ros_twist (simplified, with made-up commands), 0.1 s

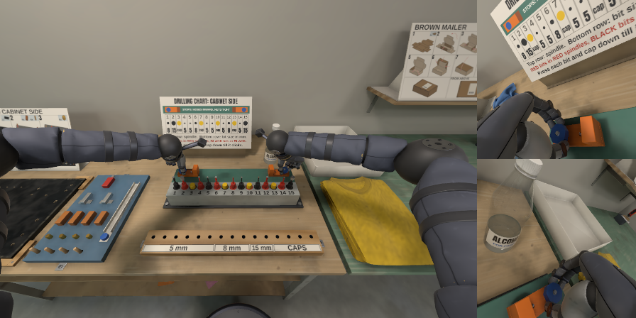R 610 -198 102, 1 0 -100, 59 -81 0, 22, tips 13 26 124, 24 64 126, 6 63 125, -10 41 57, -22 41 52. L 611 232 104, 0 1 -100, -91 -41 0, 23, tips 16 -28 124, 24 -64 125, 7 -66 125, -10 -42 56, -22 -41 51. Base. Camera 134 0 582, 75 0 -66, -1 -100 0

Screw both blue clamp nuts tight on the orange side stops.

right_twist: {linear: {x: -0.004, y: 0.004, z: 0.004}, angular: {x: -0.03, y: -0.01, z: -1.79}}
right_gripper: {position: 0.008}
right_thumb: {thumb_x: 0.014, thumb_y: 0.005, thumb_z: -0.008}
right_index: {index_x: 0.000, index_y: 0.000, index_z: 0.000}
right_middle: {middle_x: 0.000, middle_y: 0.000, middle_z: 0.000}
right_ring: {ring_x: 0.000, ring_y: 0.000, ring_z: 0.000}
right_little: {little_x: 0.000, little_y: 0.000, little_z: 0.000}
left_twist: {linear: {x: -0.004, y: 0.003, z: -0.002}, angular: {x: -0.01, y: 0.00, z: -1.74}}
left_gripper: {position: 0.008}
left_thumb: {thumb_x: 0.000, thumb_y: 0.000, thumb_z: 0.000}
left_index: {index_x: 0.000, index_y: 0.000, index_z: 0.000}
left_middle: {middle_x: 0.000, middle_y: 0.000, middle_z: 0.000}
left_ring: {ring_x: 0.000, ring_y: 0.000, ring_z: 0.000}
left_little: {little_x: 0.000, little_y: 0.000, little_z: 0.000}
cmd_vel: {linear: {x: 0.000, y: 0.000}, angular: {z: 0.00}}
